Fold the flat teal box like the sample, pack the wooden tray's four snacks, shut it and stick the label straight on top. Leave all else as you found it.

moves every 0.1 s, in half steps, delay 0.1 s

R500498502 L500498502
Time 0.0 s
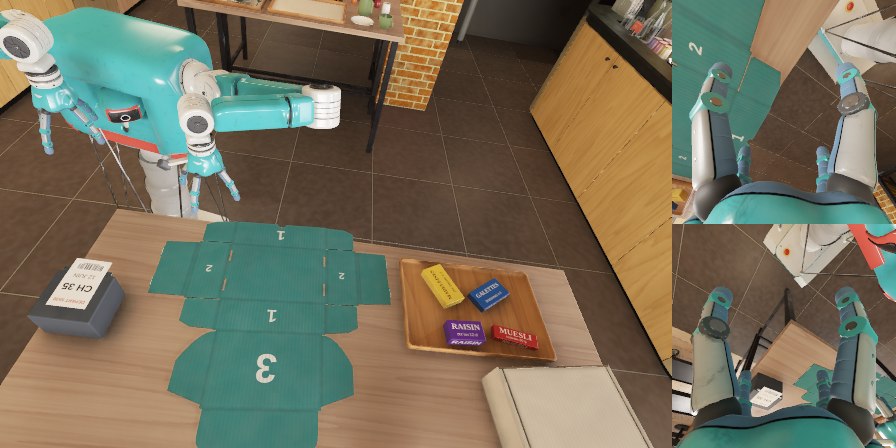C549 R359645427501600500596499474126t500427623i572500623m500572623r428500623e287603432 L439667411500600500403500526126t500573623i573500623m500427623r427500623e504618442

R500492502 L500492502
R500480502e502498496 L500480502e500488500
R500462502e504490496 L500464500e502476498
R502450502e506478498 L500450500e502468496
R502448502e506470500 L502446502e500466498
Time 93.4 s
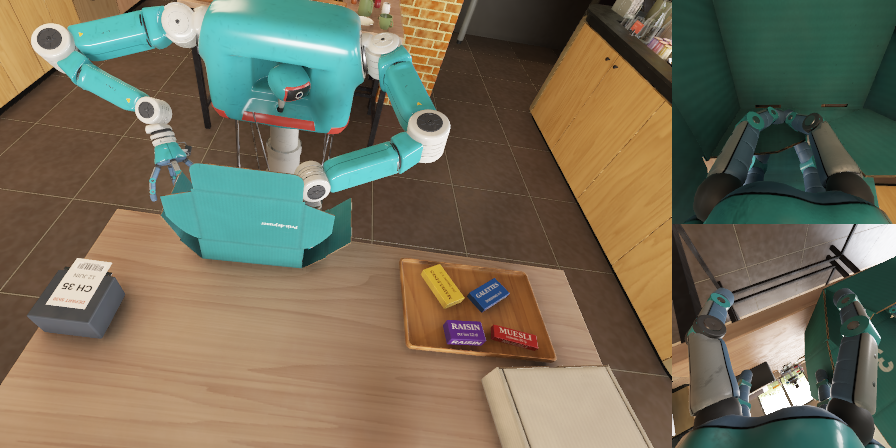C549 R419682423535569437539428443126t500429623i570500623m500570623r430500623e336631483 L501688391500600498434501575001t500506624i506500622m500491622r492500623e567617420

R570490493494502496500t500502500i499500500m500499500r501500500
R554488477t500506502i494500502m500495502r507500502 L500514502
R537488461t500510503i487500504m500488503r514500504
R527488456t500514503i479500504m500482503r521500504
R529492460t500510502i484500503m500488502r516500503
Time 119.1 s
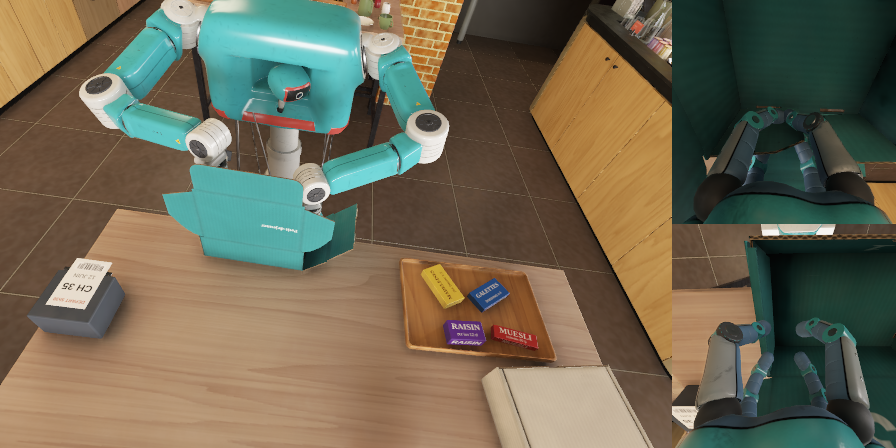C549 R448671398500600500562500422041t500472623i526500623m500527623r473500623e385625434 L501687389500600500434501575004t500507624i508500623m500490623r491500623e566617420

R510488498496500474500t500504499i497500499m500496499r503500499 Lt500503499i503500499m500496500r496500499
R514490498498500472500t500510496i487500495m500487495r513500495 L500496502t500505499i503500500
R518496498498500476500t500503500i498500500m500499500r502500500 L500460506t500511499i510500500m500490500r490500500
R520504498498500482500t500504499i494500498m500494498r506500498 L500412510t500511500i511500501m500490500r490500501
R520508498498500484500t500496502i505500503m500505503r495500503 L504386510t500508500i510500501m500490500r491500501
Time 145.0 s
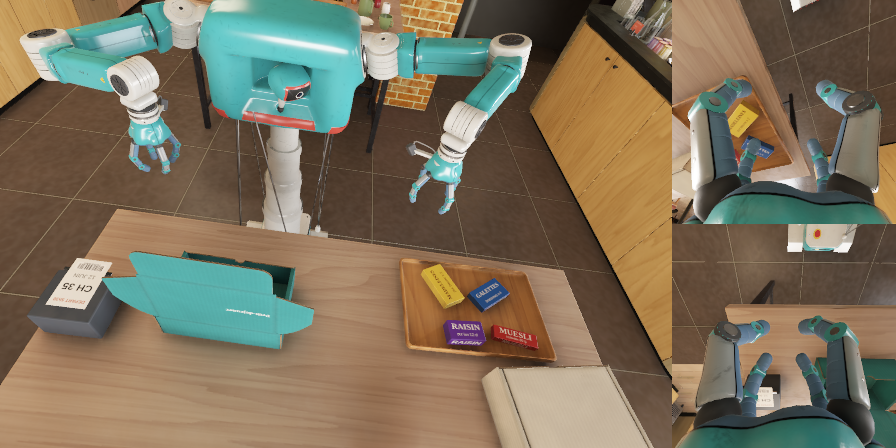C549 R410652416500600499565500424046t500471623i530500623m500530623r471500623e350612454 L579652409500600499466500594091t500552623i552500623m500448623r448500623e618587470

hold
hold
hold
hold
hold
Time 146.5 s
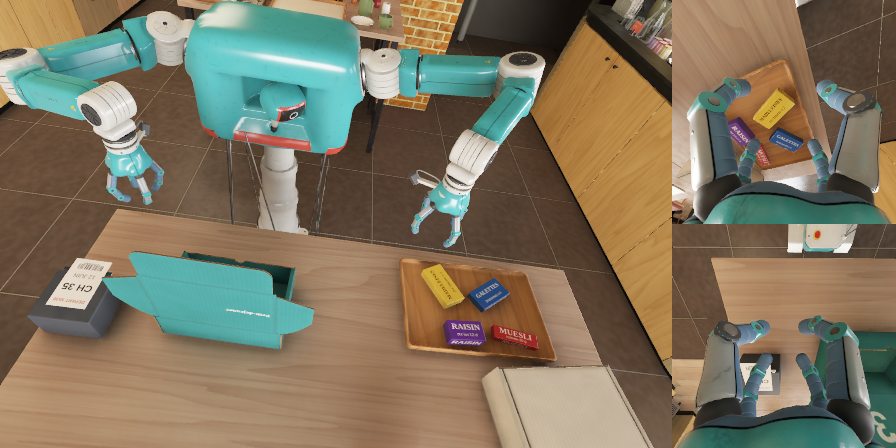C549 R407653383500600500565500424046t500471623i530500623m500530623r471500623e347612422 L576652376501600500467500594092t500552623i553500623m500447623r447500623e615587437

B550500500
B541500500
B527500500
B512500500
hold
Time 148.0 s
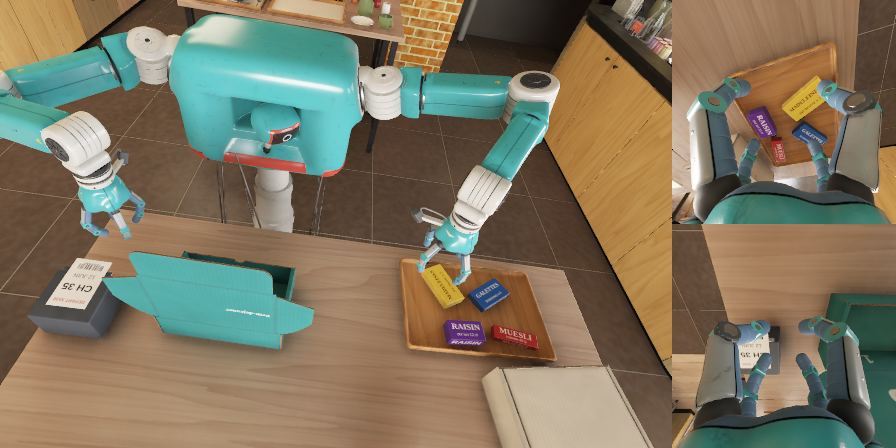C549 R406653365500600500565500424046t500471623i530500623m500530623r471500623e346612404 L578656360501600500451500587094t500554623i553500623m500447623r447500623e614588421

L554570529500418502500
L552570529500418502500t500504500i504500500m500496500r496500500
L550564527500422500500
L532538518500452500500
L512510508500482500500
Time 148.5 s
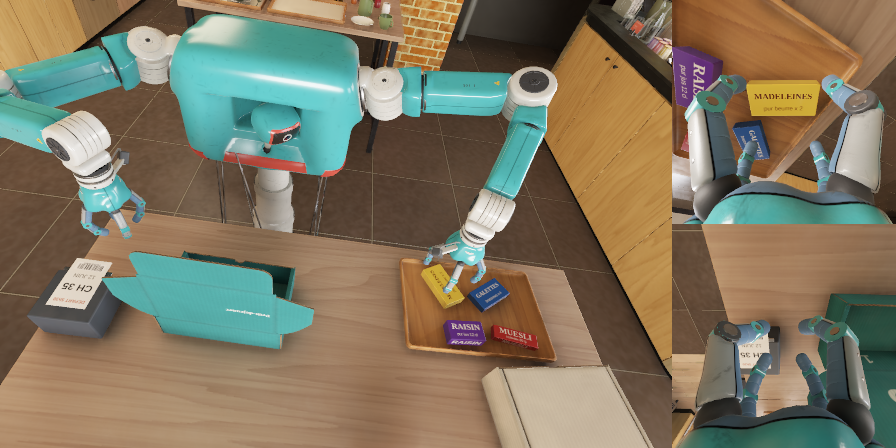C549 R406653366500600500565500424046t500471623i530500623m500530623r471500623e346612404 L592676368500600500405500530104t500559623i558500623m500442624r442500623e617590428

hold
L500496500
L500504500
L500534500500508500500
L500566500500512500500
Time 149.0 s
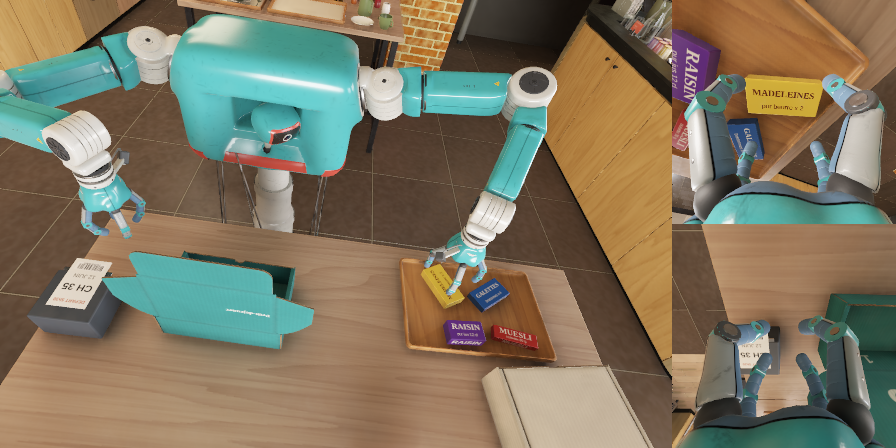C549 R406653366500600500565500424046t500471623i530500623m500530623r471500623e346612404 L593679368500600500405500531104t500559623i559500623m500441624r441500623e617591427

L500574500500510500500
L500560502
L500532502
L500508502
hold
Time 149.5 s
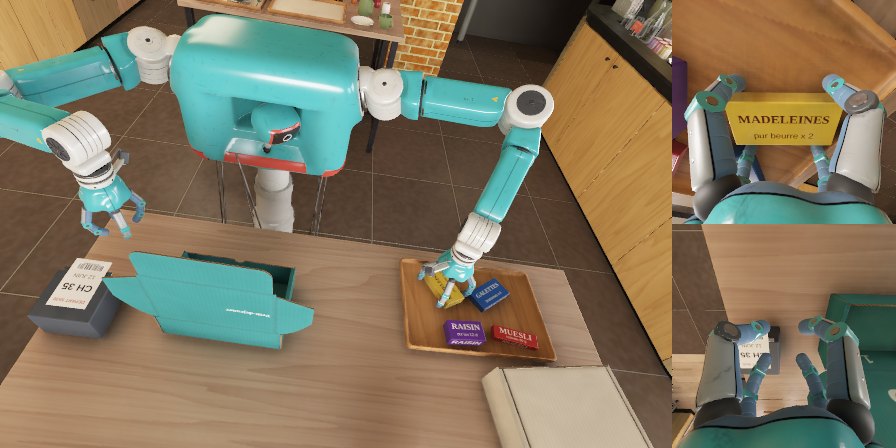C549 R406653366500600500565500424046t500471623i530500623m500530623r471500623e346612404 L592692367500600500406500535104t500559623i559500623m500441624r441500623e616597423

Lt500493500i496500500m500503500r504500500
Lt500486500i488500500m500511500r512500500
Lr512500500
Li488500500m500511500r512500500
Li488500500m500511500r512500500
Lt500510500i492500500m500511500r499500500
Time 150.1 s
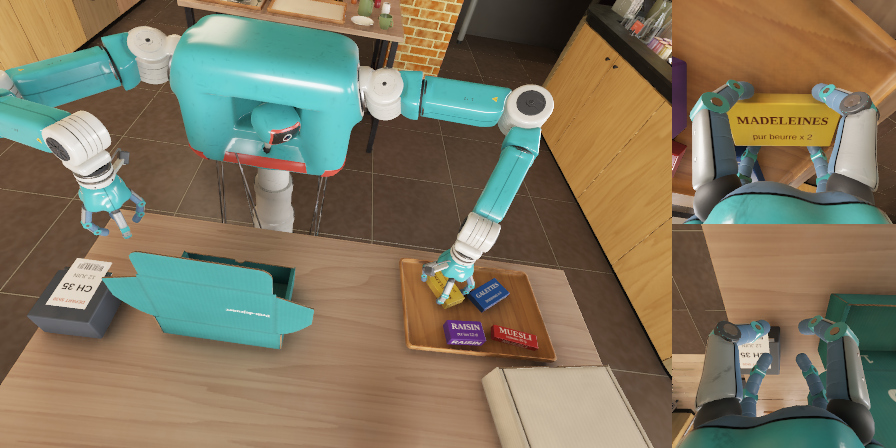C549 R406653366500600500565500424046t500471623i530500623m500530623r471500623e346612404 L592692368500600500406500535082t500547623i548500623m500451624r451500623e616596423

Lt500506500i497500500m500502500r503500500
Lt500499500i493500499m500506499r507500499
Lt500492500i486500498m500512498r515500498
Lt500492500i485500498m500513498
Li485500498m500513498
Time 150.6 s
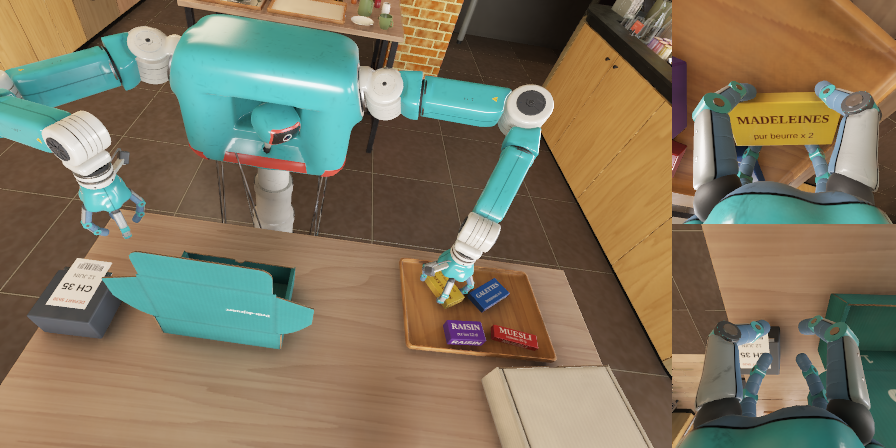C549 R406653366500600500565500424046t500471623i530500623m500530623r471500623e346612404 L592692368500600500406500535081t500549623i546500623m500455623r457500623e616596423

Lr510500499
hold
L502498502m500512499
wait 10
L500494500
L500474502
L496452502m501512499
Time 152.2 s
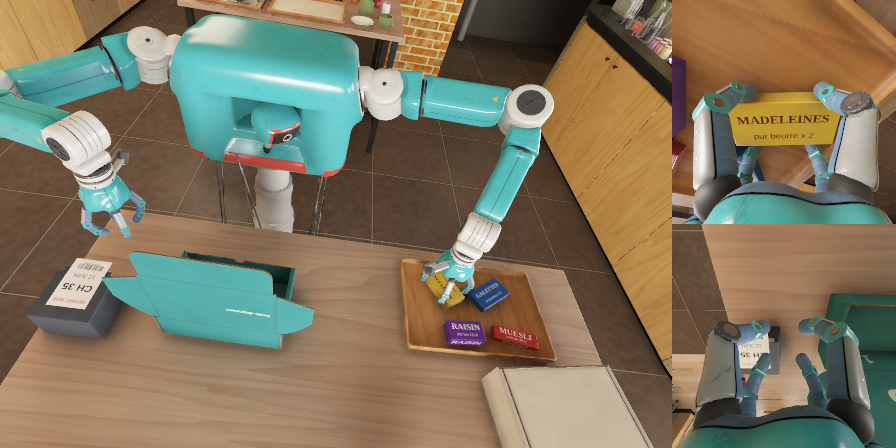C549 R406653366500600500565500424046t500471623i530500623m500530623r471500623e346612404 L593691368500600501406500535081t500549623i546500623m500455623r457500623e617595424

L492428502m501512499
L486416502500502500500m501512498
L492442502m501512498
L498478502m502512498
L500496500m502512499
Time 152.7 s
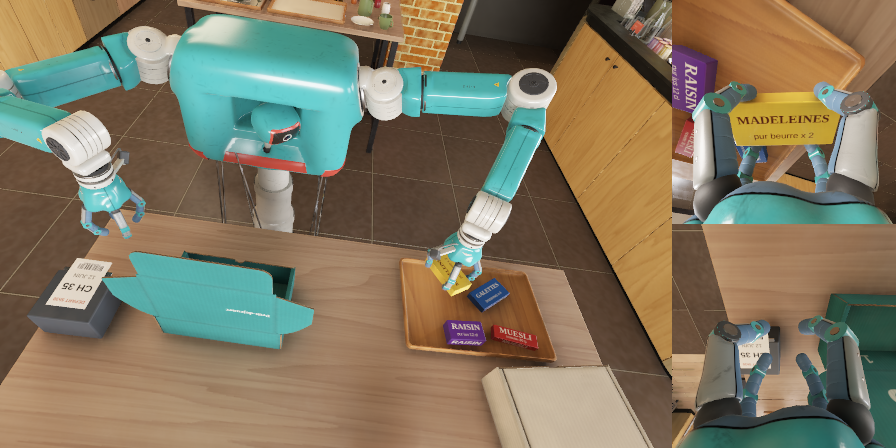C549 R406653366500600500565500424046t500471623i530500623m500530623r471500623e346612404 L591676368500600500407500536080t500549623i546500623m500455623r457500623e617590428

Lm502512499
Lm502512499
Lm502512499
Lm502512499
L500498500m502512499
Lm502512499
L500498500m502512498
Lm502512498
Lm502512498
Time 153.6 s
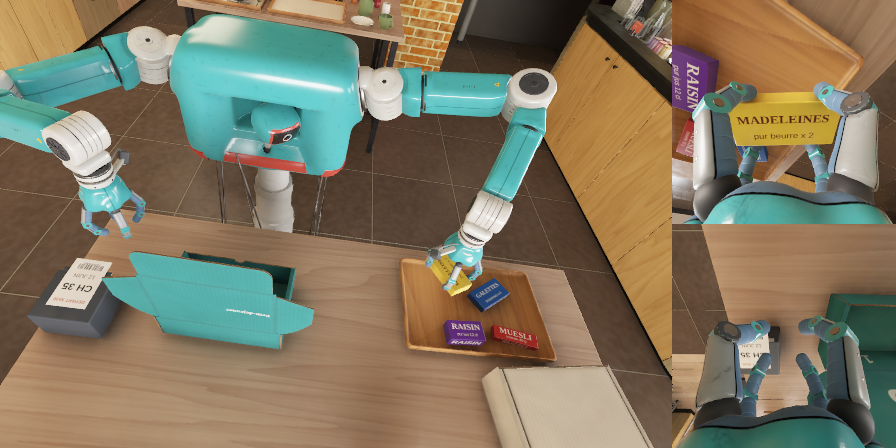C549 R406653366500600500565500424046t500471623i530500623m500530623r471500623e346612404 L591676367500600500407500536081t500549623i546500623m500455623r457500623e617590428

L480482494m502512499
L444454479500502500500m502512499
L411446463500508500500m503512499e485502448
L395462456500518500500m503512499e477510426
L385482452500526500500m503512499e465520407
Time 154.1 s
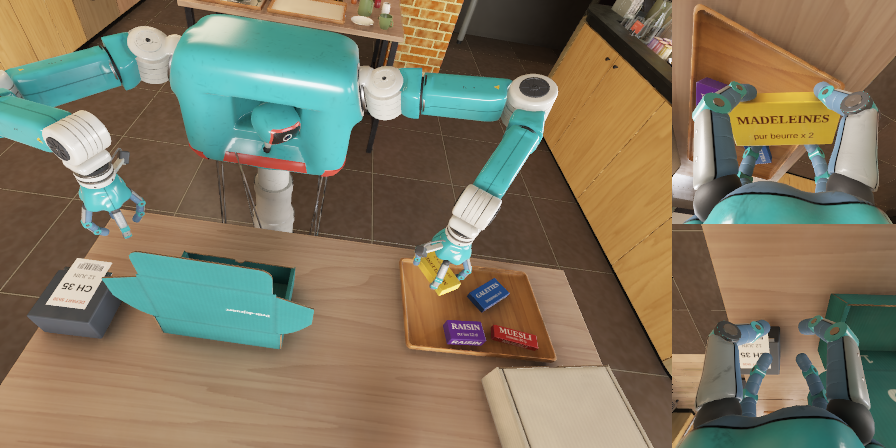C549 R406653366500600500565500424046t500471623i530500623m500530623r471500623e346612404 L574667360500600500409500542081t500549623i546500623m500455623r457500623e614591418

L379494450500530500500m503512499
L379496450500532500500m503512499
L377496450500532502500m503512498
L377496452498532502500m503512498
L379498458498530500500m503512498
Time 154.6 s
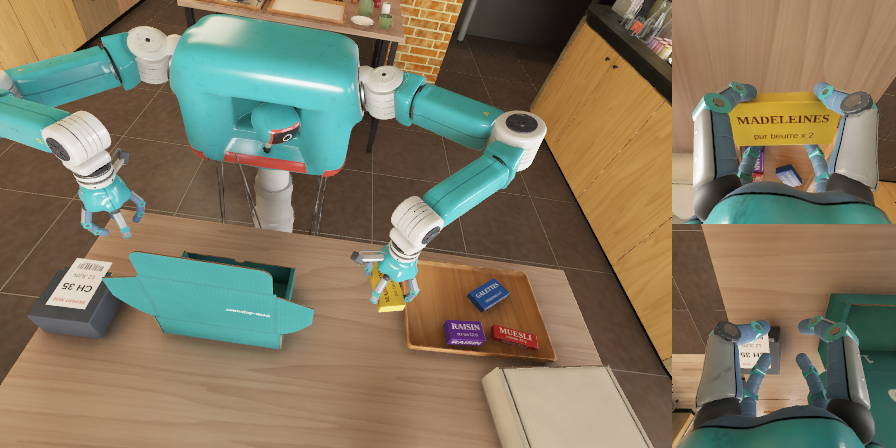C549 R406653366500600500565500424046t500471623i530500623m500530623r471500623e346612404 L544667347500600501423500564081t500549623i546500623m500455623r457500623e602597395

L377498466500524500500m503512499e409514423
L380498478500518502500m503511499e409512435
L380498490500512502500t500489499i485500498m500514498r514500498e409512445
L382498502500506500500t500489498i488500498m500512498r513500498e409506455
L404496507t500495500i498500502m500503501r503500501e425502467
